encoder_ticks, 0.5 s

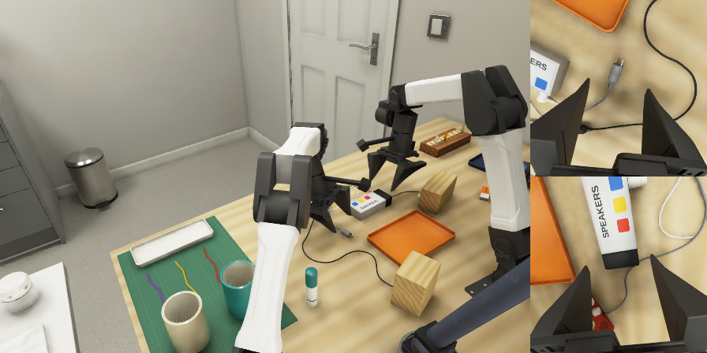R joints -4 28 84 74 80 78, 423 -250 72, -9 18 -98, 99 14 -6, 75. L joints 41 54 46 80 74 63, 359 -70 53, -16 -22 -96, -39 91 -14, 68. Camera -211 353 644, 78 -31 -54, -41 -91 -8
2007,2362,3006,2891,2955,2938,75,2512,2657,2570,2953,2892,2766,68

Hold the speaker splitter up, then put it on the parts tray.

2006,2381,3041,2841,2962,2941,75,2512,2753,2437,3009,2839,2678,32
